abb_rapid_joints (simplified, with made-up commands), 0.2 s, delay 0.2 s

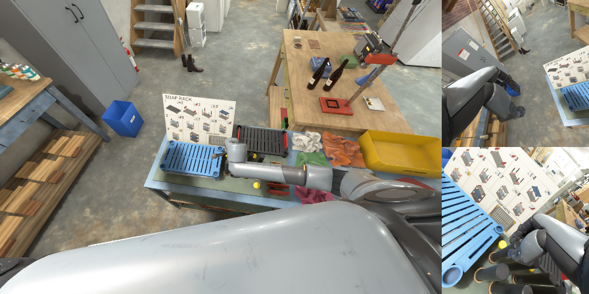R joints 21 42 -68 103 -3 -66 87, 490 -116 164, 0 0 -100, 99 -14 0, 14, tips 16 31 123, 25 59 125, 6 64 124, -13 40 64. L joints 24 74 25 122 79 -108 32, 467 387 700, 0 0 -100, -100 0 0, 20, tips 17 -21 123, 26 -71 125, 6 -44 75, -13 -40 67. Torso joints 917. Base. Head -10 59. Camera 118 -11 856, 51 -9 -86, -17 -99 0
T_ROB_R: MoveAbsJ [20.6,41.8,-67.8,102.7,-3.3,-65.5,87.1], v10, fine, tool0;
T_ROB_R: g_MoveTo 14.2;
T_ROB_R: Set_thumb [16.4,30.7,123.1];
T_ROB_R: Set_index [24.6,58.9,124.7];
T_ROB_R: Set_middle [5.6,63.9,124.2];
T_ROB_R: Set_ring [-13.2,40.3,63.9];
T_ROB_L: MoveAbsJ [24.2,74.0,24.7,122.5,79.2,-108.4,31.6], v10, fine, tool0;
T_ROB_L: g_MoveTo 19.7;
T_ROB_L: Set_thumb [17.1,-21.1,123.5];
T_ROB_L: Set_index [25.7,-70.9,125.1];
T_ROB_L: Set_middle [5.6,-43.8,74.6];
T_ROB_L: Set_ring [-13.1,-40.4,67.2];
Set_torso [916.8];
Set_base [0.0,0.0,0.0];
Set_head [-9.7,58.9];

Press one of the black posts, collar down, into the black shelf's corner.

T_ROB_R: MoveAbsJ [21.8,44.8,-64.5,108.6,1.1,-69.1,83.8], v200, fine, tool0;
T_ROB_R: g_MoveTo 0.0;
T_ROB_R: Set_thumb [21.6,64.7,108.1];
T_ROB_R: Set_index [23.6,41.5,117.9];
T_ROB_R: Set_middle [5.6,46.9,116.3];
T_ROB_R: Set_ring [-13.2,40.4,59.5];
T_ROB_L: MoveAbsJ [24.3,74.1,24.6,122.4,79.2,-108.3,31.6], v10, fine, tool0;
T_ROB_L: g_MoveTo 19.8;
T_ROB_L: Set_thumb [17.0,-21.3,123.5];
T_ROB_L: Set_index [25.8,-71.1,125.1];
T_ROB_L: Set_middle [5.6,-43.8,74.5];
T_ROB_L: Set_ring [-12.9,-40.2,66.7];
Set_head [-9.5,58.8];
